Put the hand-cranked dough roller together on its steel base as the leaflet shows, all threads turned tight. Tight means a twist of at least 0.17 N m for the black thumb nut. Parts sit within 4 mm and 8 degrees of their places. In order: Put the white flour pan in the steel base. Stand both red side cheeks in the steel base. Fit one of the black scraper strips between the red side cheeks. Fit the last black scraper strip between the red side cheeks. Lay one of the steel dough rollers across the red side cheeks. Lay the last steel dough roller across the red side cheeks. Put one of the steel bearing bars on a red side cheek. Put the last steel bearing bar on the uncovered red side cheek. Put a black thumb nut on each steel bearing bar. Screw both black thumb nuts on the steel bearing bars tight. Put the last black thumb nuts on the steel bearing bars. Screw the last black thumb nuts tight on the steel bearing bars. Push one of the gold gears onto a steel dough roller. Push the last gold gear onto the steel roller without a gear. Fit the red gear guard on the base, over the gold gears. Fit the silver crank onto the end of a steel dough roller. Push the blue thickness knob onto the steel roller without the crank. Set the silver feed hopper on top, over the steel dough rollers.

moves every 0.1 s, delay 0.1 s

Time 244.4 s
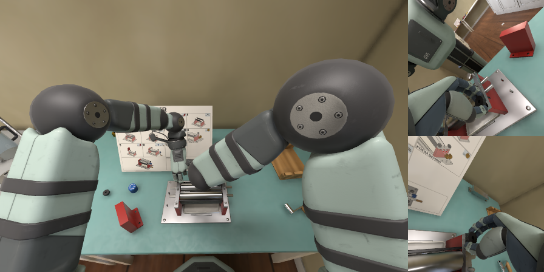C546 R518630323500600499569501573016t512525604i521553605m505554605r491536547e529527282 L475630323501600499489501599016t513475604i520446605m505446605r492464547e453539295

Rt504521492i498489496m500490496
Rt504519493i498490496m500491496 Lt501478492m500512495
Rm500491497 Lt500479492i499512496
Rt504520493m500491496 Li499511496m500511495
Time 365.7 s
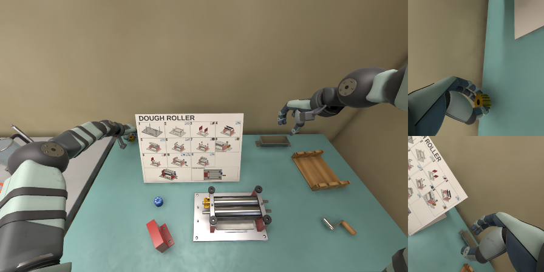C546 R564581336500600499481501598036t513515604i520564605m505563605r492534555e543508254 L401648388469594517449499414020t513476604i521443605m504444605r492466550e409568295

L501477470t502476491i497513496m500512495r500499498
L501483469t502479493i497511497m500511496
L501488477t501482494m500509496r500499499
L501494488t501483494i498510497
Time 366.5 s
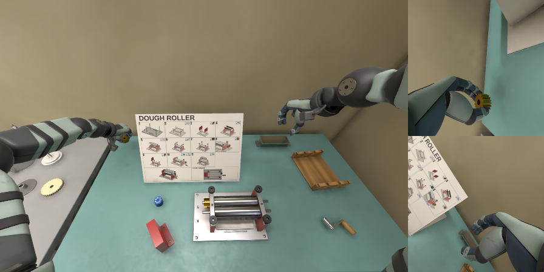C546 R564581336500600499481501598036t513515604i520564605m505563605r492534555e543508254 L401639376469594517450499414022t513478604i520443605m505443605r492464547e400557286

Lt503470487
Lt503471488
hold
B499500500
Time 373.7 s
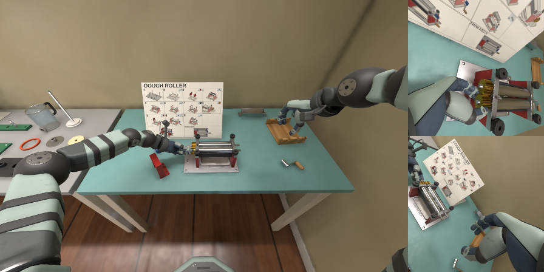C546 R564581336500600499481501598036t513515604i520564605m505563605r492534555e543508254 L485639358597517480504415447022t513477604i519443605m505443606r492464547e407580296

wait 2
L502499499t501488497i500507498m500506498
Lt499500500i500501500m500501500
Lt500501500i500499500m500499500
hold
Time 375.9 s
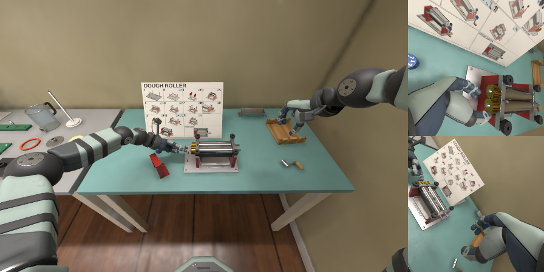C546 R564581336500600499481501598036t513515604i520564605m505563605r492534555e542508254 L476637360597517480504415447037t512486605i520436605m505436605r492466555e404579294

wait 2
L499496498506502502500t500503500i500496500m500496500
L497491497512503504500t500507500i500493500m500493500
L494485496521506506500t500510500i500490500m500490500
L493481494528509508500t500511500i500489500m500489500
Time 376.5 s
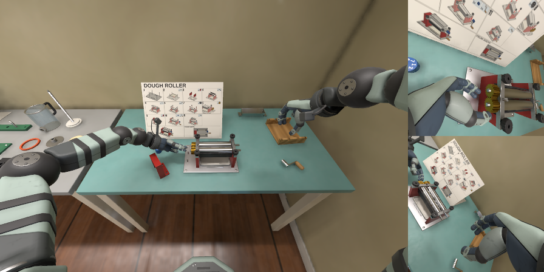C546 R564581336500600499481501598036t513515604i520564605m505563605r492534555e542508254 L475635359595523479505422438045t512489605i520432605m505432605r492466555e402576292

L491479493532512509500t500512500i500489500m500489500
L491478493533514509500t500512500i500489500m500488500
L491480493533516509500t500512499i500489500m500488500
L491483493531518509500t501509498i500492499m500490500
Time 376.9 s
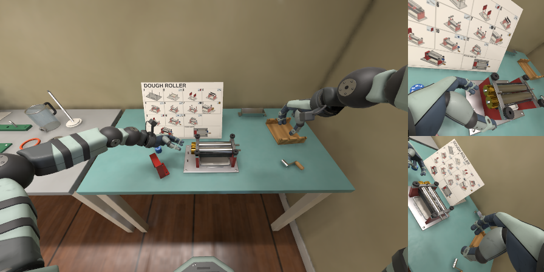C546 R564581336500600499481501598036t513515604i520564605m505563605r492534555e542508254 L471627357587545478499458409074t512504605i520418606m505418606r492466555e395570286

L492486493530520509500i500495499
L492489494529522509500e495497494
L492493493528524509500t500501500e497498496
L492496493526526509500e501499501
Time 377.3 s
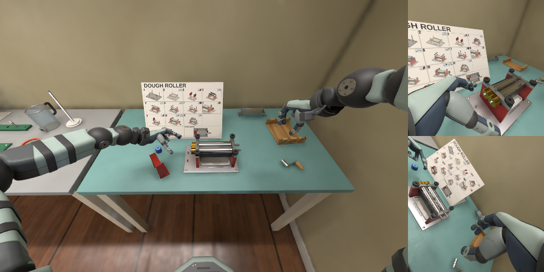C546 R564581337500600499481501598036t513515604i520564605m505563605r492534555e542508255 L467623355573565478473497404081t513511603i520411604m505410606r492466555e392567282

L492497493524527509500e504495503
L492498493523529509500
L492498493522530510500
L493498493519531510500
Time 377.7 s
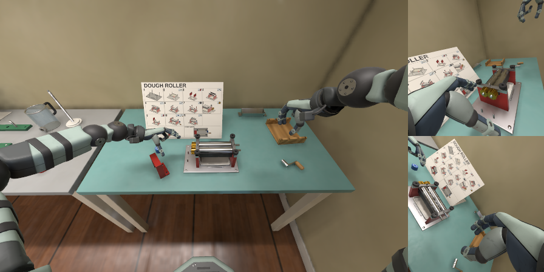C546 R564581337500600499481501598036t513515604i520564605m505563605r492534555e543508254 L463623352554581478437522426081t513511603i520411604m505410606r492466555e395564284

L493498493517532509500
L493498493515533509500
L492498493513534509500
L493498493511535510500
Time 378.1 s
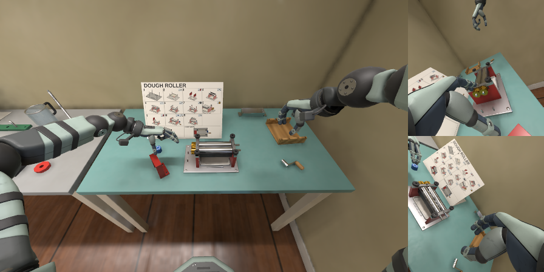C546 R564581337500600499481501598036t513515604i520564605m505563605r492534555e542508254 L459623350535591478411525462081t513511603i520411604m505410606r492466555e401560288

L493499493509535510500
L493499493507536510500
L493499493504536510500
L493499492502536510500
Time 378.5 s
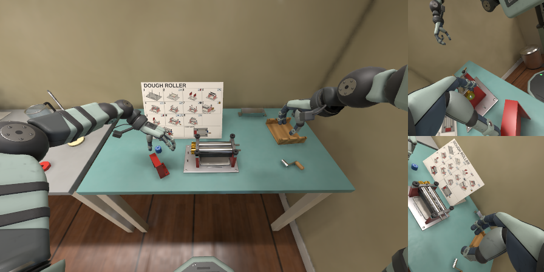C546 R564581336500600499481501598036t513515604i520564605m505563605r492534555e542508254 L454622348508597479403513520081t513511603i520411604m505410606r492466555e418555297

L493500492499536510500
L492501492497536510500
L493501492496534510500
L494503493495530509500
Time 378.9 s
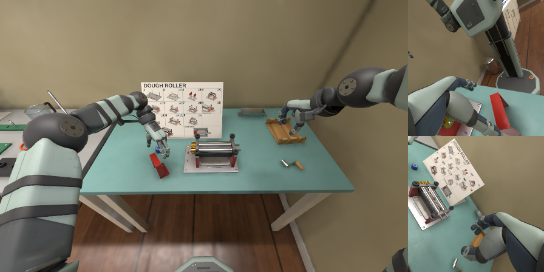C546 R564581336500600499481501598036t513515604i520564605m505563605r492534555e542508254 L450622345484597480425502566081t513511603i520411604m505410606r492466555e433557303

L496509495496519506500
L498517496498509503500
L498513497500503501500
hold
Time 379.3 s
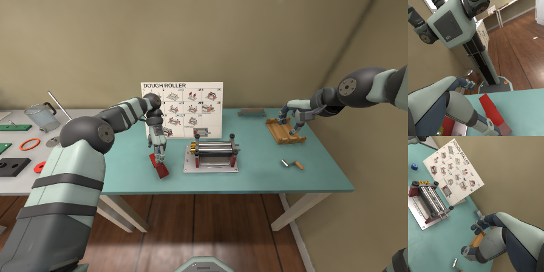C546 R564581336500600499481501598036t513515604i520564605m505563605r492534555e542508254 L448627344472594480443500582081t513511603i520411604m505410606r492466555e439562305

L500500499500500500500
hold
hold
L500499498
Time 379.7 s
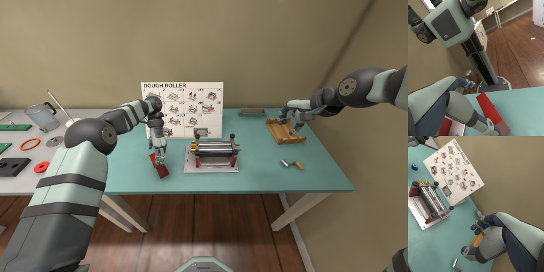C546 R564581336500600499481501598036t513515604i520564605m505563605r492534555e542508254 L448628344472594480443500582081t513511603i520411604m505410606r492466555e439562305

hold
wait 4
L499500498
hold
hold
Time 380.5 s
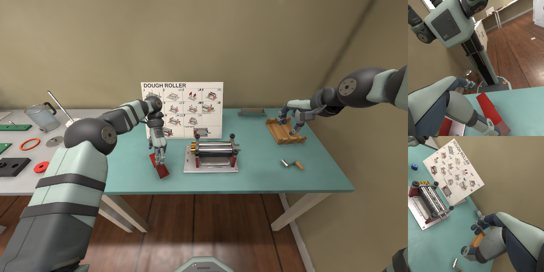C546 R564581336500600499481501598036t513515604i520564605m505563605r492534555e542508254 L448628344472594480443500582081t513511603i520411604m505410606r492466555e439562305

hold
L500510498
L500520498
L500522498501500500500
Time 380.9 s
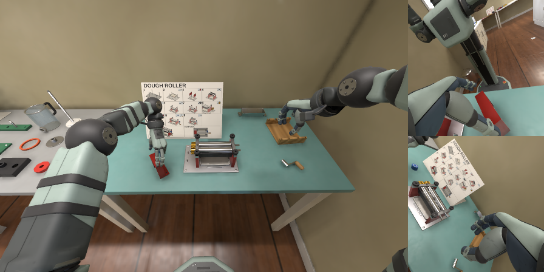C546 R564581336500600499481501598036t513515604i520564605m505563605r492534555e542508254 L448632344472594480443501582081t513511603i520411604m505410606r492466555e439565306

L499515499
L500509498
L500504498
L500501498500499500500
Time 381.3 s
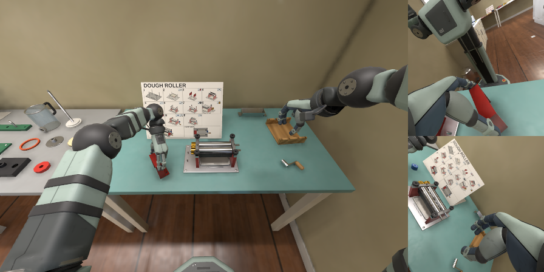C546 R564581336500600499481501598036t513515604i520564605m505563605r492534555e542508254 L448637344472594481443500582081t513511603i520411604m505410606r492466555e440567306

hold
hold
Lt500497501i500503501m500504500
L500499499t500493501i500507501m500507500
Lt500490501i500510501m500510500
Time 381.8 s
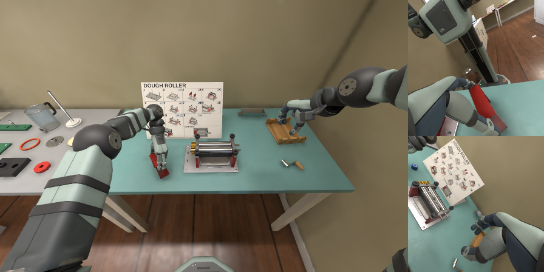C546 R564581336500600499481501598036t513515604i520564605m505563605r492534555e542508254 L448637344473594481442500582081t513509604i520412605m505412606r492466555e440568306

Lt500494501i500507501m500511500
Li500497500m500504500
Lt500492501i500503501m500502500
L500498498t501472501i499513501m500510500r500500498
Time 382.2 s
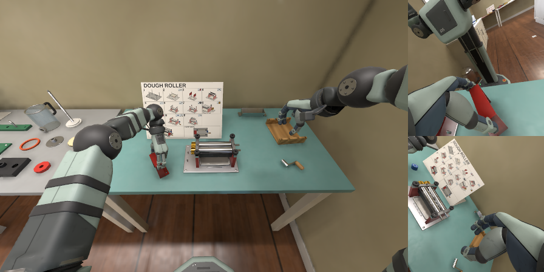C546 R564581336500600499481501598036t513515604i520564605m505563605r492534555e542508254 L448637344473594481442500582074t513505604i520416606m505419605r492466555e440568306

L500492498t502456495i499524500m500519498
L500484498t503452492i499524500m500523497r500500497
L500474498i499523500e502485498
L500467498t503455492m499524497r500500498
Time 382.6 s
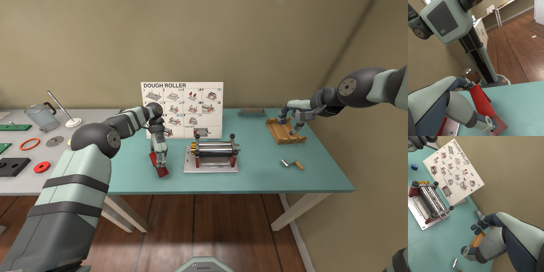C546 R564581336500600499481501598036t513515604i520564605m505563605r492534555e542508254 L448633344473594481442500582068t513500605i520419606m506419605r492466553e440563305

L501467498i498524500r500500498
L500473498r500500498
L500484498
Lr500500498
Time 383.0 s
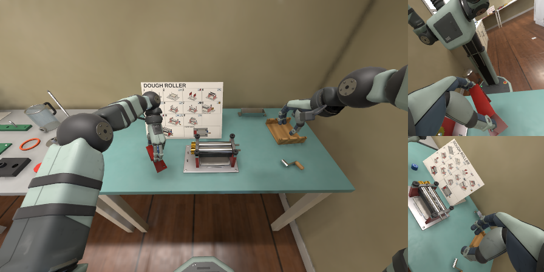C546 R564581336500600499481501598036t513515604i520564605m505563605r492534555e542508254 L448621344473594481442500582068t513499605i520419606m505419606r492466550e439557304

hold
hold
Lr500499498
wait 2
L502499500502494500500
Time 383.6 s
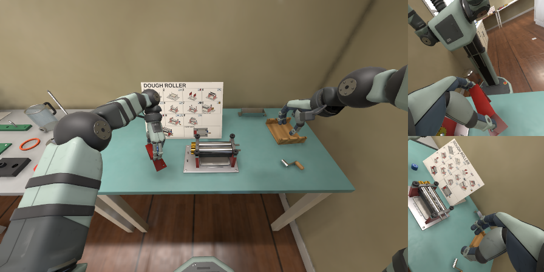C546 R564581336500600499481501598036t513515604i520564605m505563605r492534555e542508254 L448620344473594481442500582068t513499605i520419606m505419606r492465547e439557303

L505499502505487499500r500499500
L508499504508477498500
L511500506510469498500
L513500508510463497500
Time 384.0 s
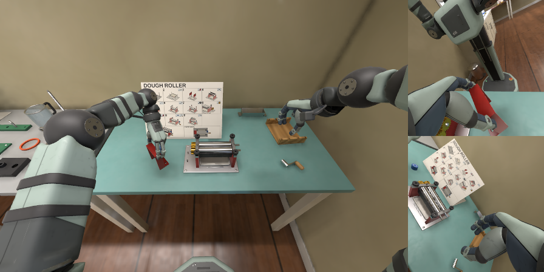C546 R564581336500600499481501598036t513515604i520564605m505563605r492534555e542508254 L451621345478596483425495566068t513499605i520419606m505419606r492464547e433552301

L514500508510462497500
L514499508509461496500
L515499508508461496500
L515500508506460495500
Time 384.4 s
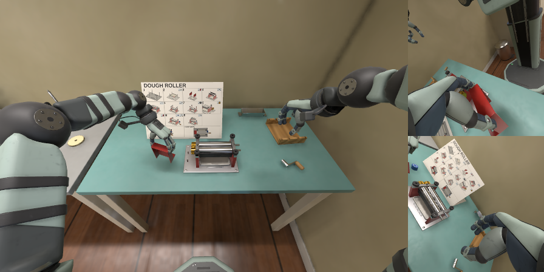C546 R564581336500600499481501598036t513515604i520564605m505563605r492534555e542508254 L457621350491599487402493516068t513499605i520419606m505419606r492464547e422545294

L515500508505460495500
L514500508504460494500
L515500509503460494500
L515501509501460494500
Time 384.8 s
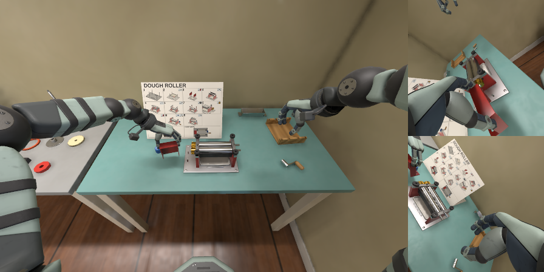C546 R564581336500600499481501598036t513515604i520564605m505563605r492534555e542508254 L463622354504600491409500459068t513499605i520419606m505419606r492464547e414543289

L515501508500460493500e492502496
L515500508498461493500e496503500
L515500508497461492500e504501504
L514501508496461492500
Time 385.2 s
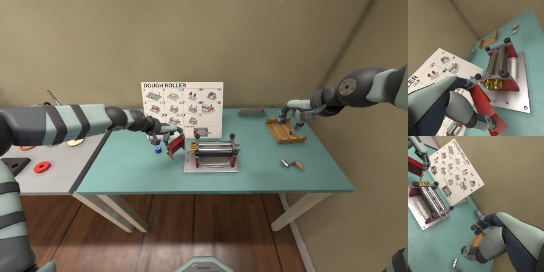C546 R564581336500600499481501598036t513515604i520564605m505563605r492534555e542508254 L470623358517598495446506416068t513499605i520419606m505419606r492464547e412543288

L514502507495463492500
L513502506495468493500
L510503505495475494500
L506508503497485496500
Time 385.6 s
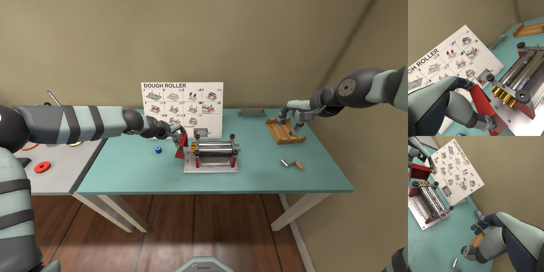C546 R564581336500600499481501598036t513515604i520564605m505563605r492534555e542508254 L475624361529596500493502400068t513499605i520419606m505419606r492464547e419542291

L502513501499493498500
L500511499
hold
hold
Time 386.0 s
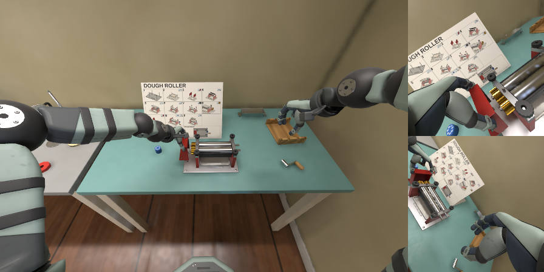C546 R564581336500600499481501598036t513515604i520564605m505563605r492534555e542508254 L476629362531595501503500400068t513499605i520419606m505419606r492464547e421544293

hold
hold
hold
L503500499499501501500
L507500499
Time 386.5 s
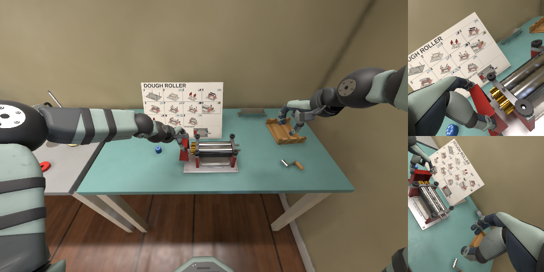C546 R564581336500600499481501598036t513515604i520564605m505563605r492534555e542508254 L476629362531595501503500400068t513499605i520419606m505419606r492464547e421544293

L511500499
L513499499
L513499499
L512500499
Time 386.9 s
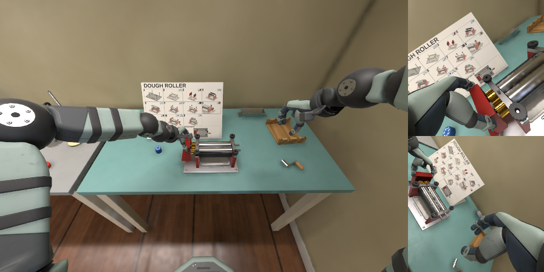C546 R564581336500600499481501598036t513515604i520564605m505563605r492534555e542508254 L481629362530595500502499400068t513499605i520419606m505419606r492464547e425544295

L507502499
L502503499
L500503499
L499504499
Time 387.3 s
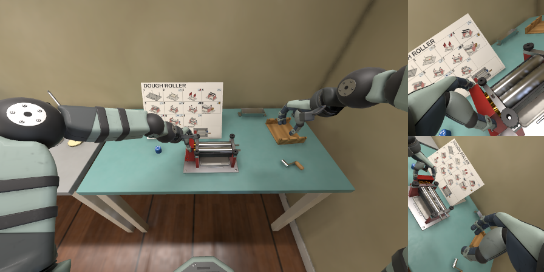C546 R564581336500600499481501598036t513515604i520564605m505563605r492534555e542508254 L483630362530595500502500400068t513499605i520419606m505419606r492464547e427545296

L500506499
L500508499
L500508499
L499508498
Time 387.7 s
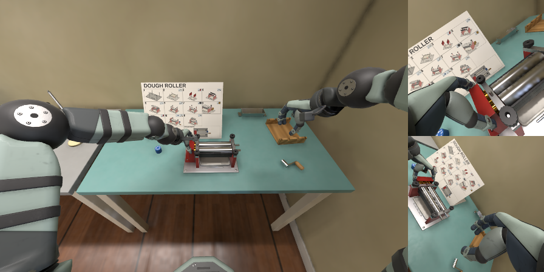C546 R564581336500600499481501598036t513515604i520564605m505563605r492534555e542508254 L483633362530595500502499400068t513499605i520419606m505419606r492464547e427547297

L500505498
Lt502456492i499525500
hold
hold
